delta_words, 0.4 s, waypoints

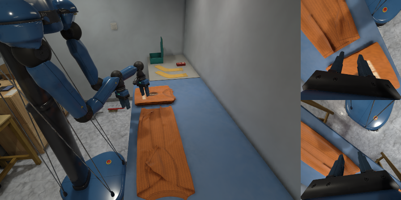R -206 619 900, 15 98 -13, -75 20 63, 43. L -74 619 1054, 15 98 -13, -75 20 64, 42. Base. Camera 1528, -3 54 84, 100 6 0

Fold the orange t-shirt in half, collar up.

R right 0 tipaway 0 L down 1 away 1 B511587389
